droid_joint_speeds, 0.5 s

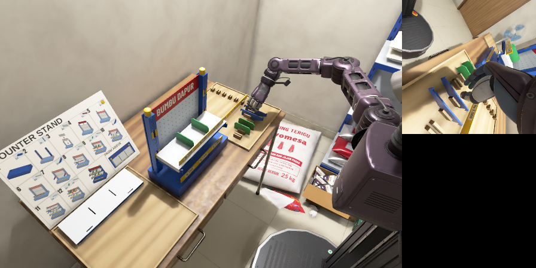R joints 87 74 -101 74 131 -66 -106, 467 -394 87, 24 -4 -97, 3 100 -3, 14, tips 13 26 105, 18 53 105, 3 53 105, -11 53 102, -24 55 92. Torso joints 572. Base. Camera 291 555 873, 30 -63 -72, -90 -44 0

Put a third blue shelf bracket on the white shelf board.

[-0.05, -0.02, 0.00, -0.03, 0.02, 0.02, -0.04, 0.82, 0.000, 0.000, 0.000, 0.000, 0.000, 0.000, 0.000, 0.000, 0.000, 0.000, 0.000, 0.000, 0.000, 0.000, 0.000, 0.000, 0.000, 0.000, 0.000]
